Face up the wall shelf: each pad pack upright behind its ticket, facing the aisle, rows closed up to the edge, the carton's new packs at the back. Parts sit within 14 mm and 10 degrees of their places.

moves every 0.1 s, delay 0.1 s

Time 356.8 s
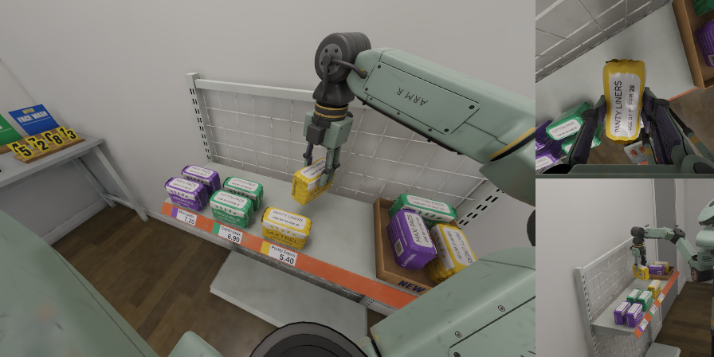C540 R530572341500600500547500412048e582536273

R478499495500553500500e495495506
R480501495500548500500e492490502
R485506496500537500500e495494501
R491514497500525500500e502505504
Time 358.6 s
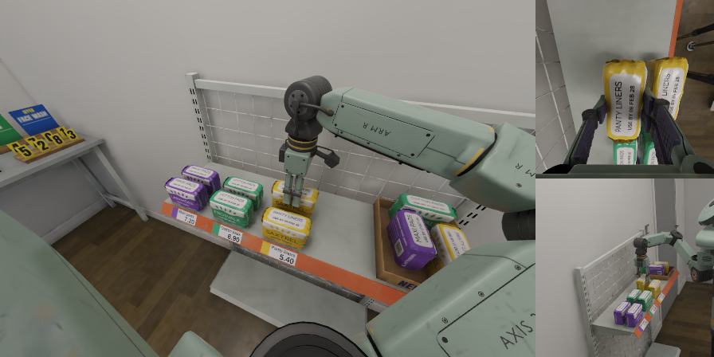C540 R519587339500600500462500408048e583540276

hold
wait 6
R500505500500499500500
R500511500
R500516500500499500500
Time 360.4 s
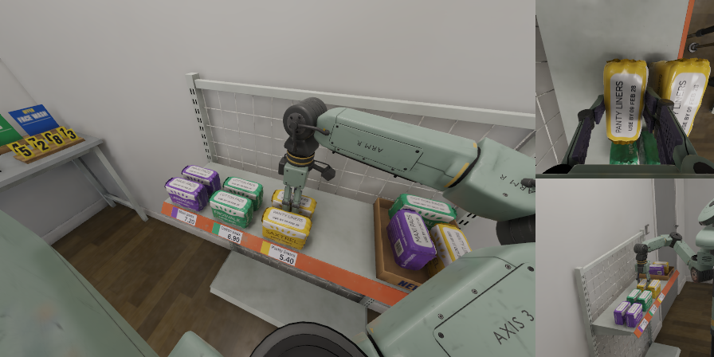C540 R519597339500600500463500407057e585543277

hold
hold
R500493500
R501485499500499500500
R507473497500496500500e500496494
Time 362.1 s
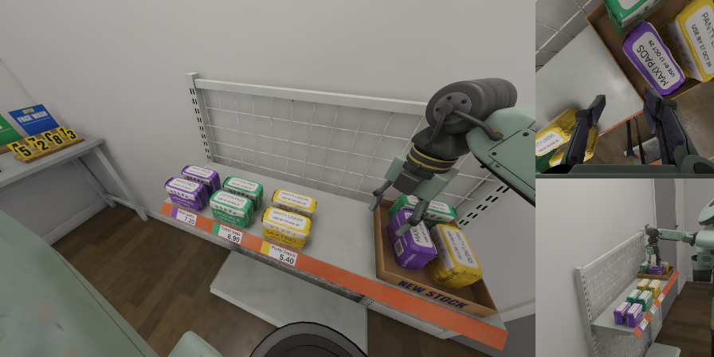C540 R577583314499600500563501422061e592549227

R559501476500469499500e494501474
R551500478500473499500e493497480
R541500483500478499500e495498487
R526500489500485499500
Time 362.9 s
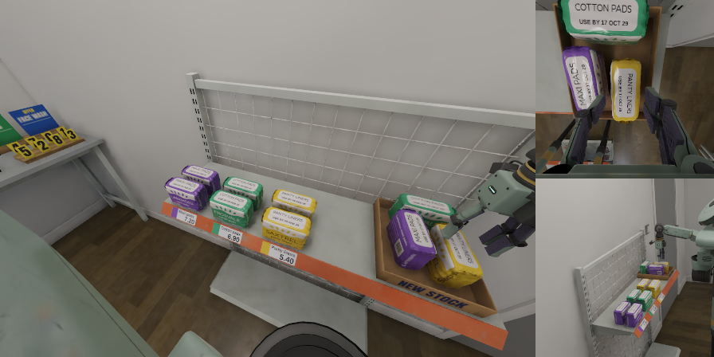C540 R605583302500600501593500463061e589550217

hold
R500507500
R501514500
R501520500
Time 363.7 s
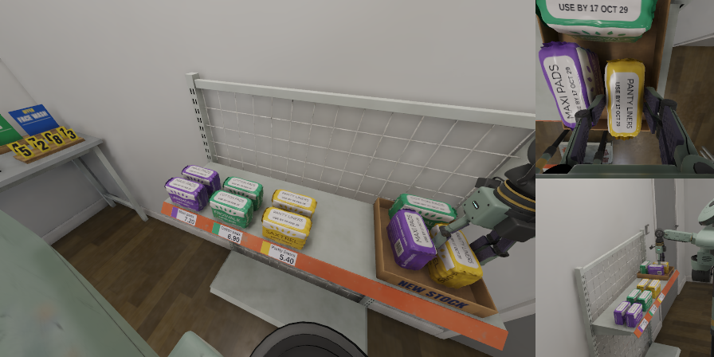C540 R605594302500600500593500463061e590555216

R500504500
hold
hold
R500500500500500500486
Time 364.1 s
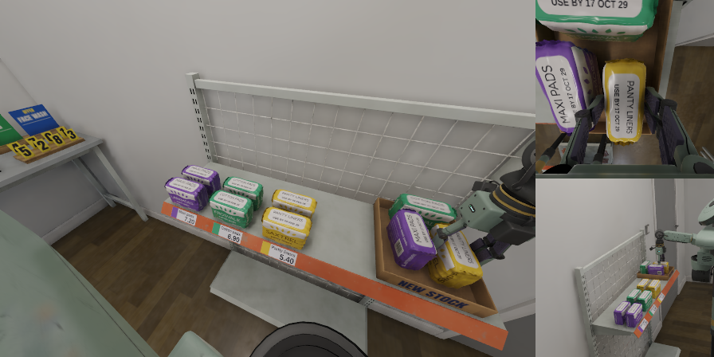C540 R606595302500600500593500463061e590556215

R500501500
hold
hold
hold
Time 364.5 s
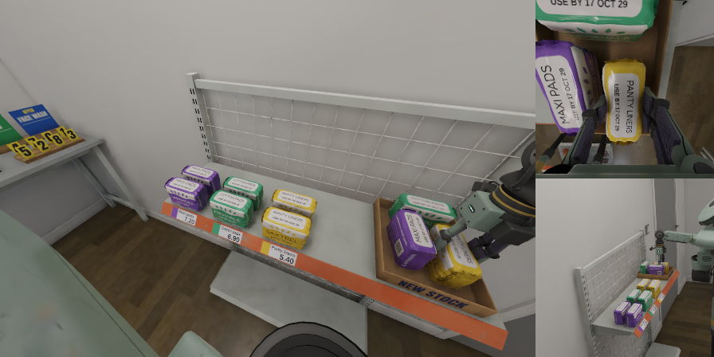C540 R606596302500600500593500463048e591556215

hold
hold
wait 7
R500493500
R500484500
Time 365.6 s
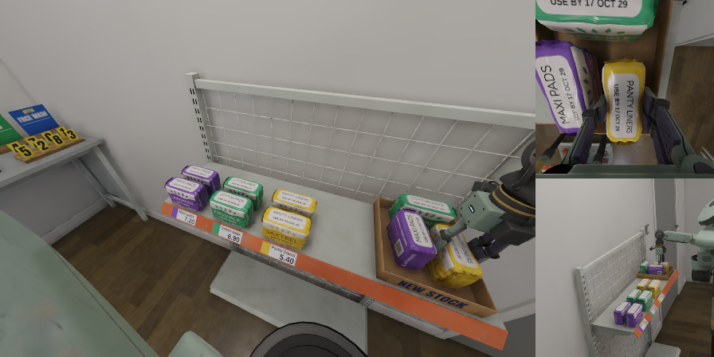C540 R606596302500600500593500463048e590556215

R500467500
R499453500
R498449501
R494456504499497500500
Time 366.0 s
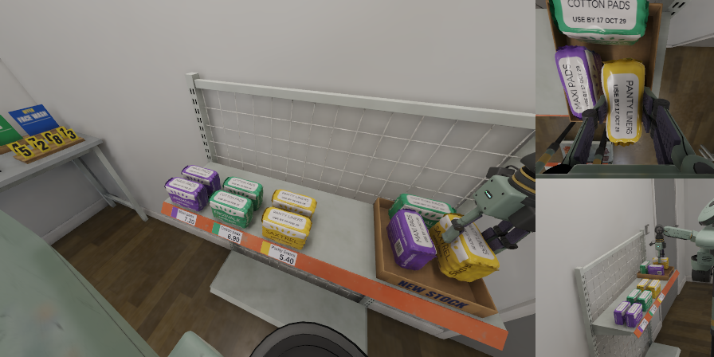C540 R605580302500600501593500463048e588547218

R484474511499491500500
R472490519500484500500
R461499526500478500500
R452500532500473500500
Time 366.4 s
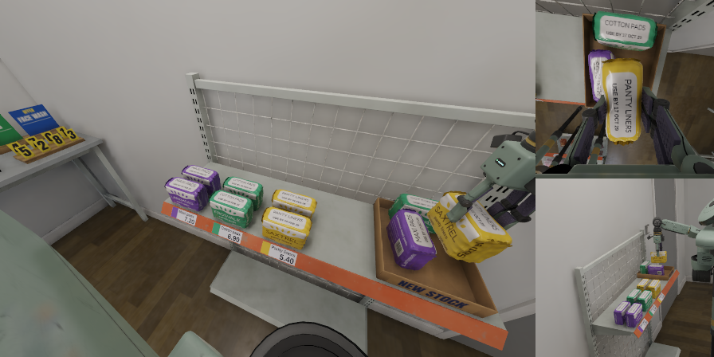C540 R597571308500600500598500479048e589544225

R446500536500470500500
R446500536500470501500
R446500536500470501500
R447500535500470500500
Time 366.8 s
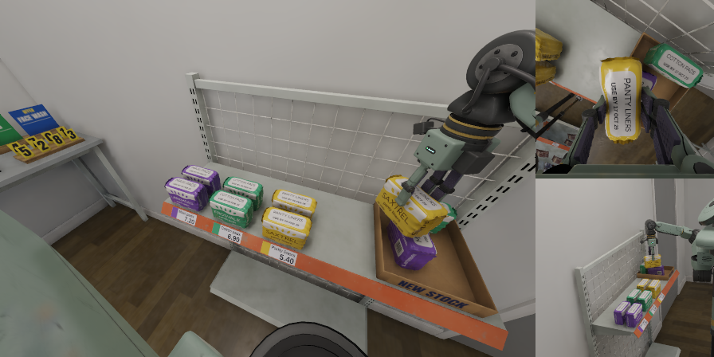C540 R575571322500600500598500521048e591543242

R445500536500470500500
R446500536501470501500
R446500536501470501500
R446500536500470501500
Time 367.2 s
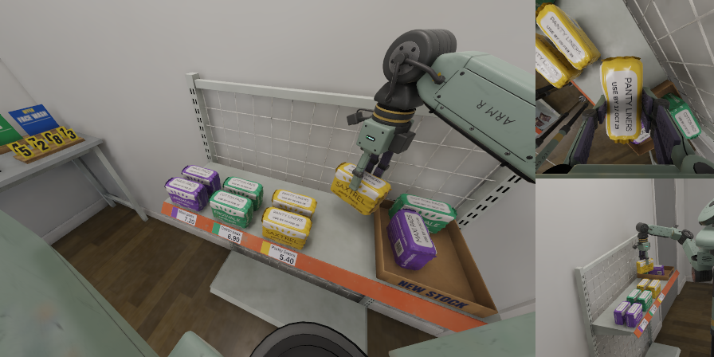C540 R553571337500600500579500561048e588542264

R447500535500471500500
R451502533501472500500
R462508526501478501500
R473518518501485501500
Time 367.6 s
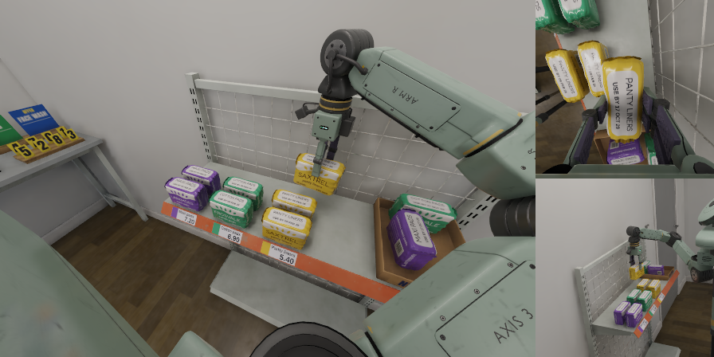C540 R531572351501600500548500588048e580542285

R486530510501492501500
R495537504
R500530501500499500500
R500518500500500500500
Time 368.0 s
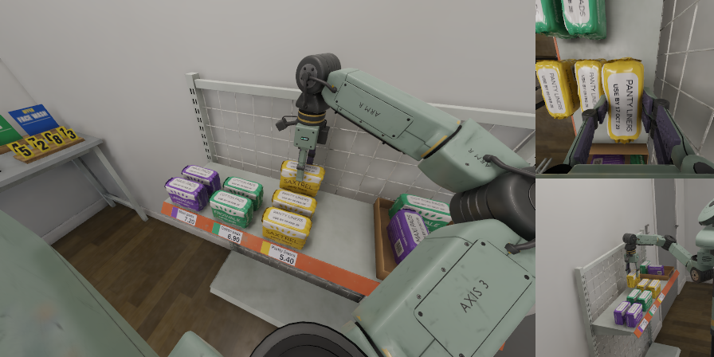C540 R526584355500600500539500592048e581548288

R500507500
hold
hold
hold
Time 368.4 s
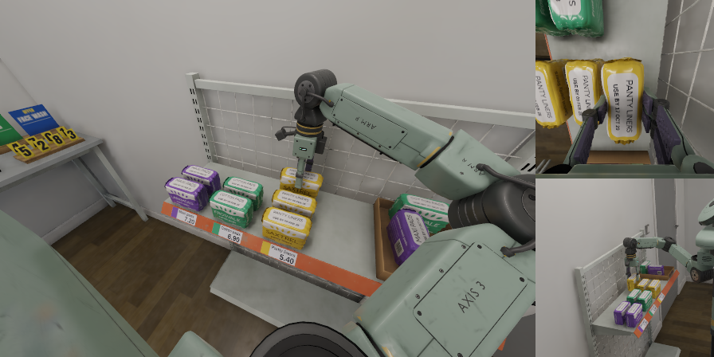C540 R526587355500600500538500592048e582549288

hold
hold
hold
hold
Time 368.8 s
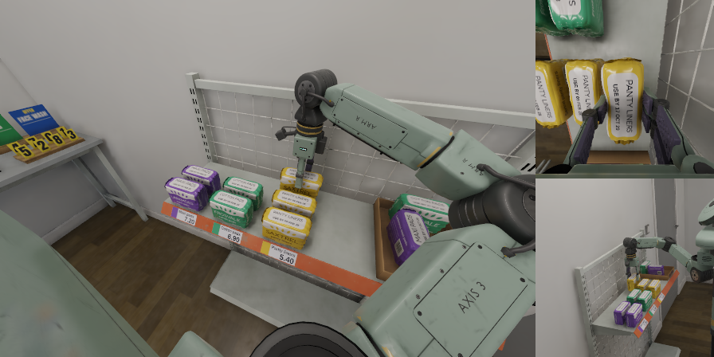C540 R526587355500600500539500592048e582549288

hold
hold
hold
hold
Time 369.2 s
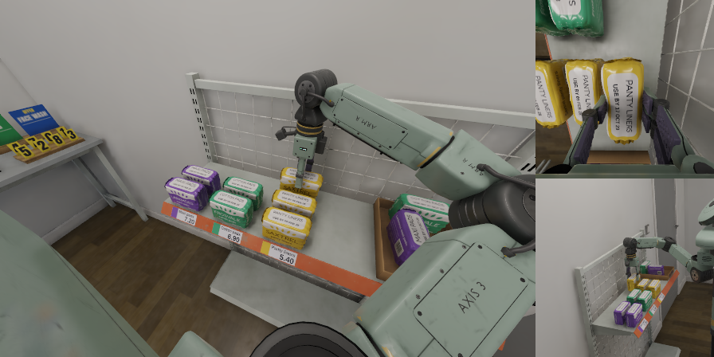C540 R526587355500600500539500592048e582549288

hold
hold
hold
hold
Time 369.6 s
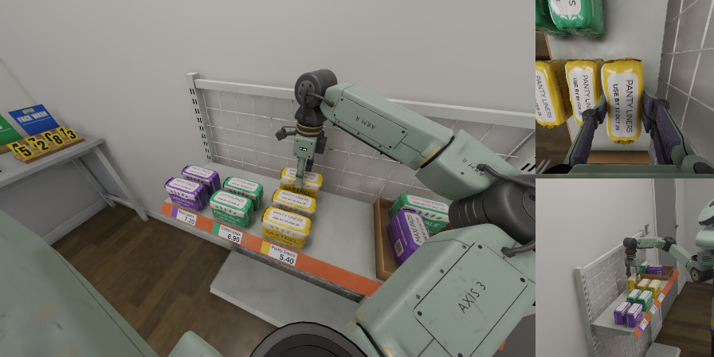C540 R526587355500600500539500592048e582549288

R500505500
R500511500
R501516500500501500500
R501517500
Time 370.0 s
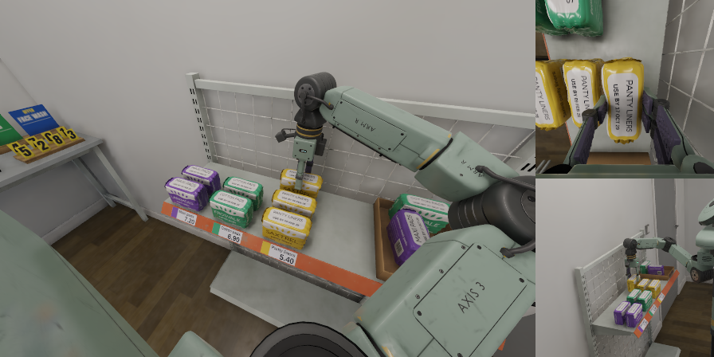C540 R526590355500600500539500592048e583551288

R500515500
R500512499
R500507500
R500504500500500500509
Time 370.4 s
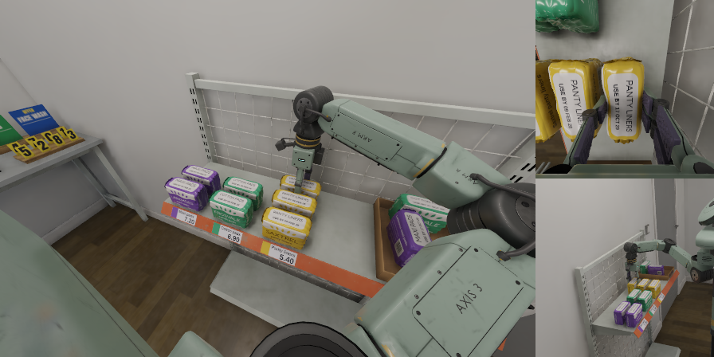C540 R526596355500600500539500592048e584553288

hold
R500500500
hold
hold
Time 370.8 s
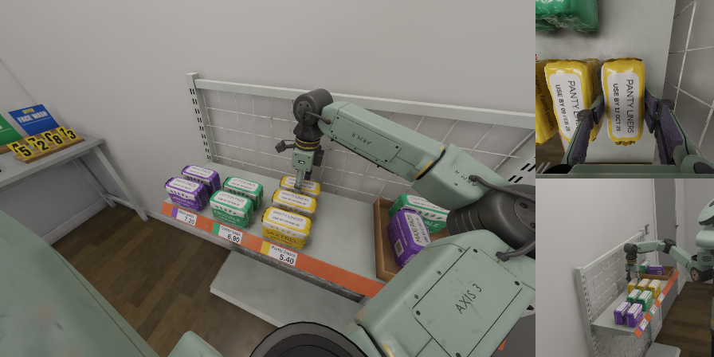C540 R526597355500600500539500592057e584554288

hold
hold
R500492500
R500483500
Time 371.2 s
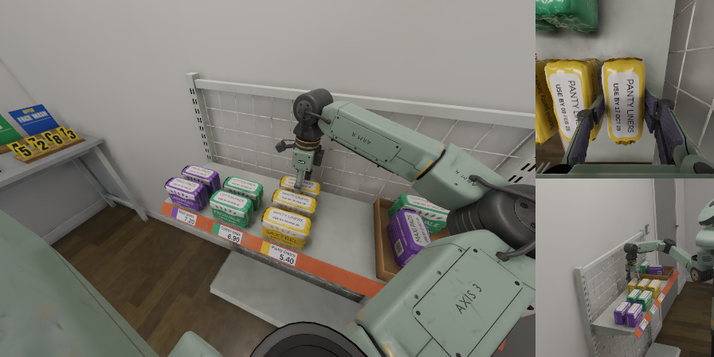C540 R526597355500600500539500592057e584554288

R500478501
R501478503500500500490
R504484510500500500460
R507491516500500500460
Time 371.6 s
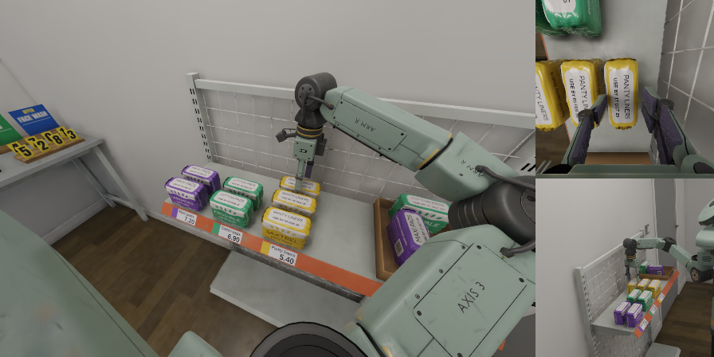C540 R526588356500600500539500592053e582550288

R508498520500500500460
R508502521500500500466
R507508516
R504514511
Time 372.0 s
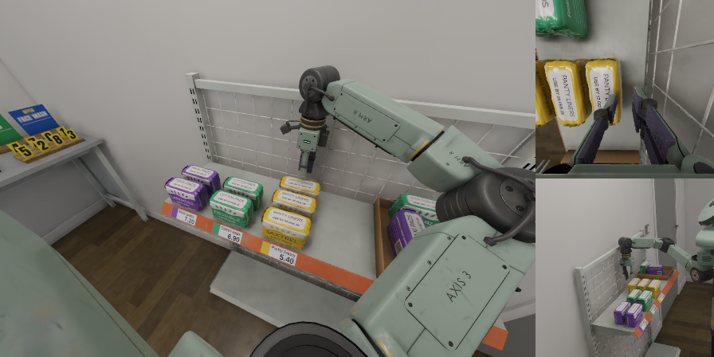C540 R530587364500600499539501592020e580549292

R502521505
R501527501
R500530499
R500528499
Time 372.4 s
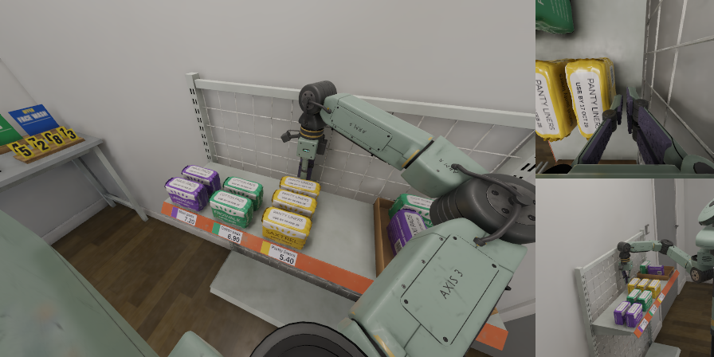C540 R530598366500600500539500592006e581555293

R499520497
R498513495
R496506492
R495502489
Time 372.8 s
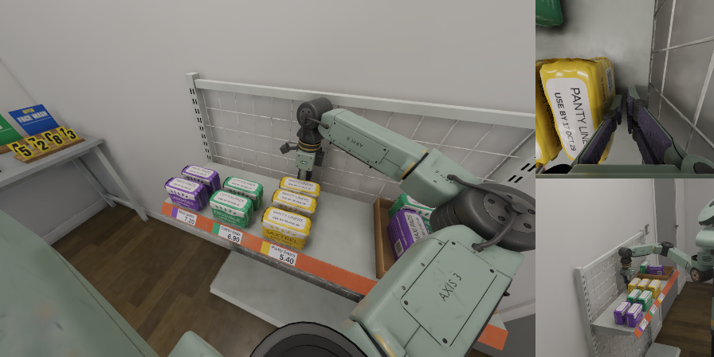C540 R530604364500600500539500592006e582558293

R495500488
R495499488
R496500491
R498500495
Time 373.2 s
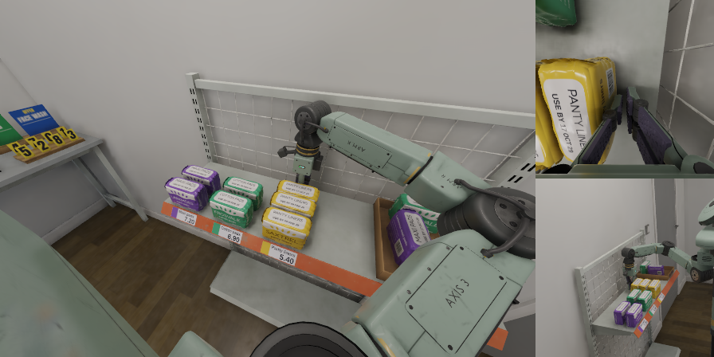C540 R528604359500600500539500592006e584557290

R499500498
hold
hold
hold
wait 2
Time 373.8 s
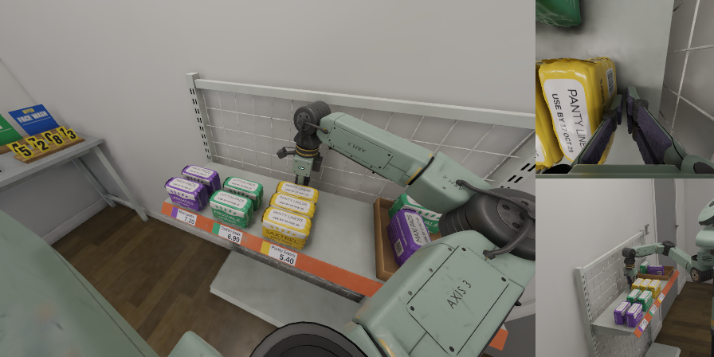C540 R527604359500600500539500592006e584557290

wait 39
R503493505
R505483510
R504466508500499500500
R504453500500497500500
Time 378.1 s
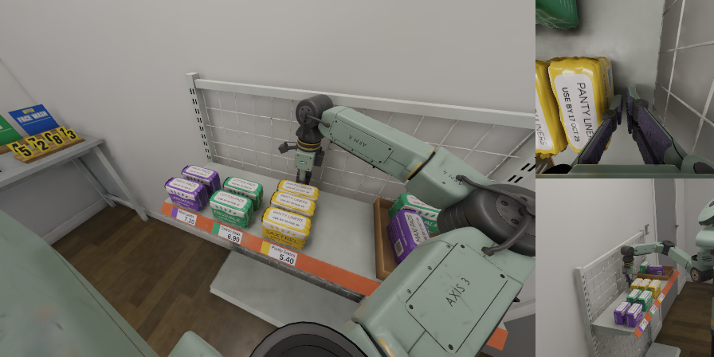C540 R529597361500600500539501592006e582554291

R513456489501490500500
R525469480500481500540
R539486470500470500540e518498463
R548495463500462499540e522497448
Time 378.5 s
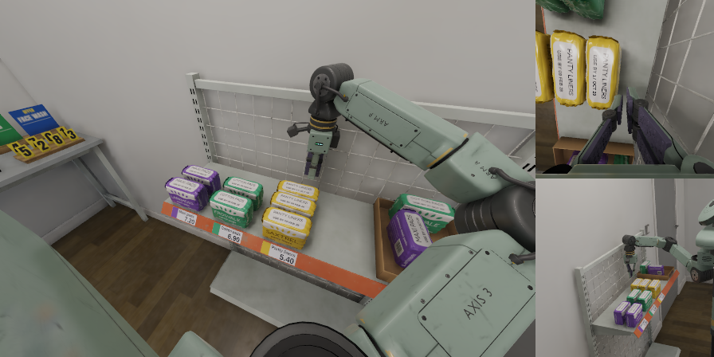C540 R538583354500600500514500599006e586550282

R553500457500458499540e522501442
R553500457499457500540e517501441
R554501457499457500540e512499438
R553500458499458500540e506496440
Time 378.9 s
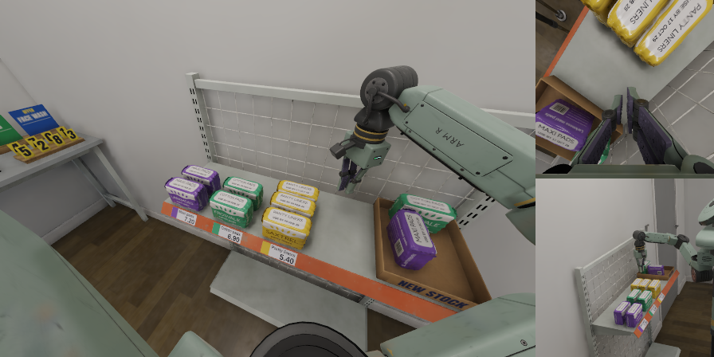C540 R558583338500600501462499592009e592550263

R554500457499457499540e502497441
R553500458500457499540e499501446
R547500463500462500540e497503455
R541500468499467500536e496502464
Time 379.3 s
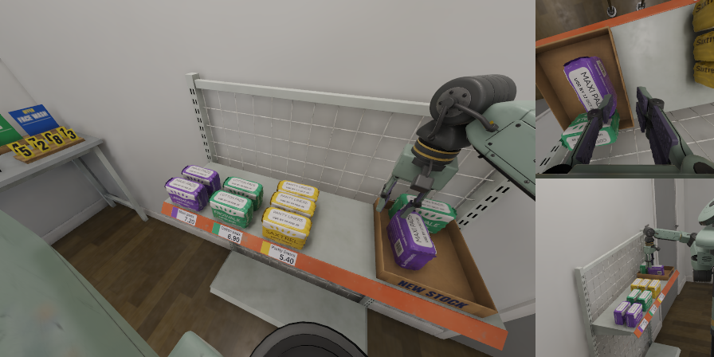C540 R582583319499600501413499549047e593551233

R527501479499478499500e497502479
R513501489499488499500
R505500497
hold
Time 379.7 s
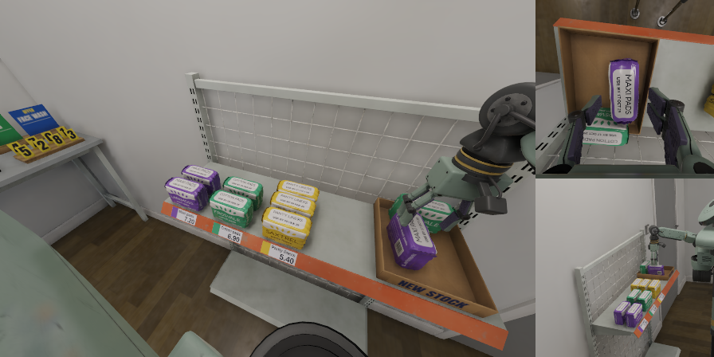C540 R590583313500600500404500528074e593552227

hold
hold
hold
R500507500
R499514499
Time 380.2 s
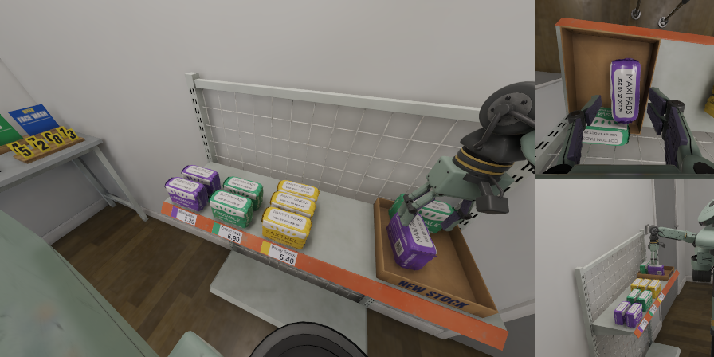C540 R590583313500600500404500529074e593552228

R499520499
R499522500
R500521500
R500516500
